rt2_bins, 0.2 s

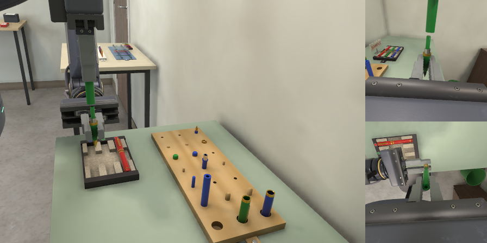R 370 -194 245, 0 0 -100, -1 -100 0, 13. L 370 -197 135, 0 -100 0, -100 0 -1, 10. Base. Camera 347 -657 374, 35 83 -43, 93 -36 6

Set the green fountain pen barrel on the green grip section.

0 128 128 123 128 128 128 254 128 128 128 128 128 128 255 128 128 128
